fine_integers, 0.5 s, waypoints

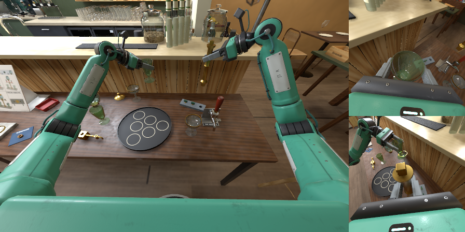R 671 -137 376, 36 78 -52, 91 -42 -1, 22. L 768 152 298, 52 -68 -52, -79 -62 1, 69. Base. Camera 136 -3 587, 67 1 -75, 1 -100 0
67109,-13725,37625,-19855,-12615,-11098,2168,76783,15184,29757,21699,-10544,12176,6938,0,0,0

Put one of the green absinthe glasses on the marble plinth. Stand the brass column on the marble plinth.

67084,-13522,37717,-19872,-12639,-11092,0,76756,15391,29799,21670,-10523,12192,5939,398,6456,409
